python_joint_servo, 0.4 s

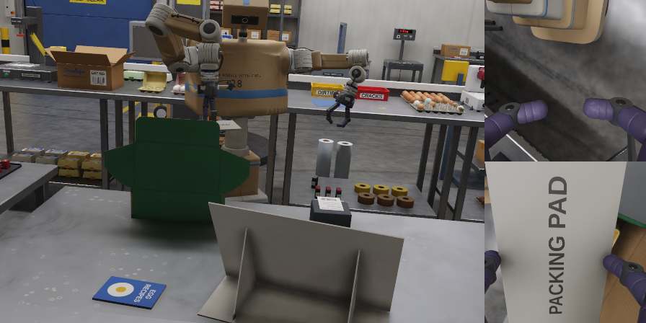R joints 130 28 -126 94 -70 32 156, 431 -270 291, 4 3 -100, 100 -8 4, 98, tips 0 -70 145, 0 45 147. L joints 111 92 -98 136 -83 24 55, 224 361 211, 0 -37 -93, -12 92 -37, 30, tips 0 24 130, 0 -23 130. Torso joints 546. Base. Camera 2049 -817 693, -88 37 -30, 37 93 6
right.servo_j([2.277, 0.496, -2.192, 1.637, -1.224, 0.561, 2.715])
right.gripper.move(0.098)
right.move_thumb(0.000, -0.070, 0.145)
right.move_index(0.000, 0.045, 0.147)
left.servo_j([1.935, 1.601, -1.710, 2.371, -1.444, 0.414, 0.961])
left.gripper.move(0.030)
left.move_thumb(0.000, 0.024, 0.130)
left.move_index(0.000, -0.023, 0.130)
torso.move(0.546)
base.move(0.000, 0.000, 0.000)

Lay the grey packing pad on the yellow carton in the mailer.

right.servo_j([2.021, 0.602, -2.197, 1.445, -1.218, 0.370, 2.692])
right.gripper.move(0.083)
right.move_thumb(0.000, -0.061, 0.148)
right.move_index(0.000, 0.031, 0.145)
left.servo_j([1.934, 1.601, -1.712, 2.370, -1.443, 0.412, 0.960])
left.move_thumb(0.000, 0.023, 0.130)
